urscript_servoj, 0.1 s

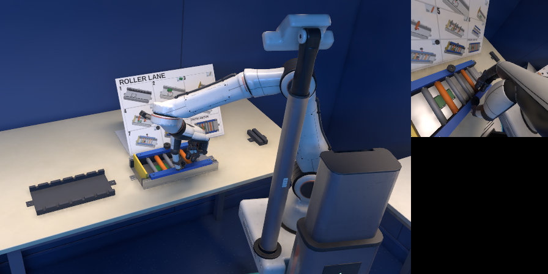R joints -72 10 109 -62 100 101, 307 371 72, 0 0 -100, 65 -76 0, 50, tips 16 27 177, 34 99 178, 9 99 178, -14 57 94, -30 55 84. Torso joints 421. Base. Camera -1006 612 1054, 81 -19 -55, -18 -98 7
servoj([-1.2623, 0.1806, 1.9035, -1.0755, 1.7485, 1.7625])
rq_move(161)
set_thumb([0.016, 0.027, 0.177])
set_index([0.034, 0.099, 0.178])
set_middle([0.009, 0.099, 0.178])
set_ring([-0.014, 0.057, 0.094])
set_little([-0.030, 0.055, 0.084])
set_torso([0.421])
set_base([0.000, 0.000, 0.0000])

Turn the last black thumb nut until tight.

servoj([-1.2293, 0.1889, 1.8951, -1.0832, 1.7303, 1.7514])
rq_move(172)
set_thumb([0.023, 0.034, 0.176])
set_base([0.000, 0.000, -0.0004])
